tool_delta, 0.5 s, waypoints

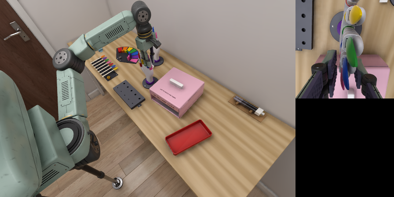R -68 521 641, 1 100 0, 70 0 71, 25. Base. Camera 1495, -12 79 60, 99 15 0

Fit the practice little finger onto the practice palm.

R488489422500500500535 B500500500
